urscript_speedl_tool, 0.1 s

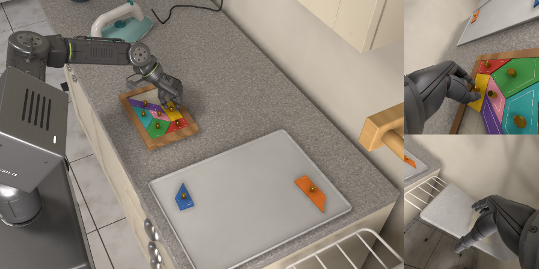R 220 752 262, 0 100 0, 93 0 37, 81, tips 13 -10 103, 18 89 104, 3 90 105, -11 90 102, -24 88 86. L -89 986 1025, 2 100 2, -97 1 23, 10, tips 12 -22 105, 13 -53 106, 6 -37 56, -8 -35 50, -18 -34 45. Base. Camera 1937, 0 73 68, 100 0 0

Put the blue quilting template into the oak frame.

speedl(in_tool([0.000, 0.000, 0.000, 0.00, 0.00, 0.00]), a=5) # right
rq_move(0) # right
set_thumb([0.000, 0.000, 0.000]) # right
set_index([0.000, 0.000, 0.000]) # right
set_middle([0.000, 0.000, 0.000]) # right
set_ring([0.000, 0.000, 0.000]) # right
set_little([0.000, 0.000, 0.000]) # right
speedl(in_tool([0.001, 0.007, -0.100, 0.01, 0.09, 0.00]), a=5) # left
rq_move(201) # left
set_thumb([0.000, 0.000, 0.000]) # left
set_index([0.000, 0.000, 0.000]) # left
set_middle([0.000, 0.000, 0.000]) # left
set_ring([0.000, 0.000, 0.000]) # left
set_little([-0.010, -0.010, 0.012]) # left
set_base([0.000, 0.000, 0.00])
